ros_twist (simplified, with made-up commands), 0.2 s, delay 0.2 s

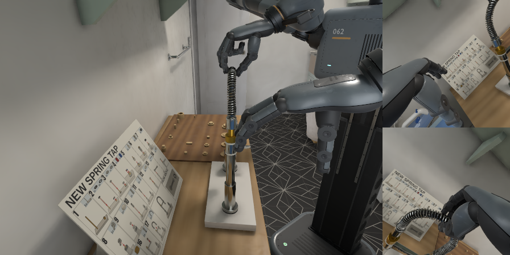R 575 -88 448, 23 -20 -95, 73 -62 31, 15, tips 17 31 123, 25 62 125, 6 62 124, -13 42 56. L 717 189 386, 15 -21 -97, -55 79 -26, 96, tips 17 13 122, 29 -106 123, 6 -107 125, -18 -107 121. Base. Camera 983 374 570, -46 -78 -42, -85 53 -6

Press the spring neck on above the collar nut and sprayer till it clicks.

right_twist: {linear: {x: -0.001, y: 0.002, z: -0.038}, angular: {x: 0.00, y: 0.00, z: 0.00}}
right_gripper: {position: 0.000}
right_thumb: {thumb_x: 0.000, thumb_y: 0.000, thumb_z: 0.000}
right_index: {index_x: 0.000, index_y: 0.000, index_z: 0.000}
right_middle: {middle_x: 0.000, middle_y: 0.000, middle_z: 0.000}
right_ring: {ring_x: 0.000, ring_y: 0.000, ring_z: 0.000}
left_twist: {linear: {x: 0.000, y: 0.000, z: 0.000}, angular: {x: 0.00, y: 0.00, z: 0.00}}
left_gripper: {position: 0.096}
left_thumb: {thumb_x: 0.000, thumb_y: 0.000, thumb_z: 0.000}
left_index: {index_x: 0.000, index_y: 0.000, index_z: 0.000}
left_middle: {middle_x: 0.000, middle_y: 0.000, middle_z: 0.000}
left_ring: {ring_x: 0.000, ring_y: 0.000, ring_z: 0.000}
cmd_vel: {linear: {x: 0.000, y: 0.000}, angular: {z: 0.00}}
